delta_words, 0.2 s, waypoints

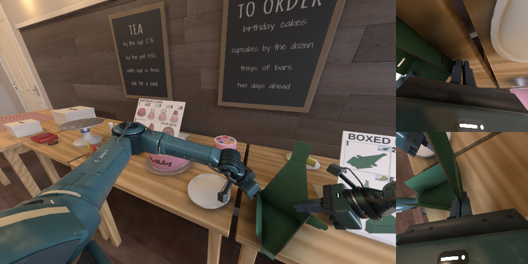R 315 373 287, -53 70 47, 65 -1 76, 2. L 194 397 366, 50 83 25, -42 -1 91, 5. Base. Head 32 23. Camera 430, 0 39 92, 100 0 0

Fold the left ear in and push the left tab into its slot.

R left 1 tipaway 0 open 2 L right 4 up 1 near 3 ccw 18 open 1 B500500500
